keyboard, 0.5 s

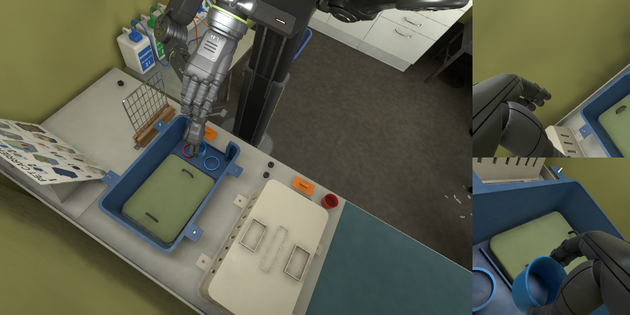R -48 768 421, 0 100 0, -27 0 -96, 52, tips 12 8 104, 20 73 106, 5 72 105, -8 35 47, -18 35 43. L -23 346 307, 0 100 0, 51 0 86, 81, tips 13 10 103, 18 -89 104, 3 -90 105, -11 -90 102, -24 -88 86. Base. Camera 903, 11 89 45, 99 -12 0

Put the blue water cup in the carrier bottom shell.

R> d37 f34 s6 x15 thumb 1 1 0 ring 0 1 0 L> d1
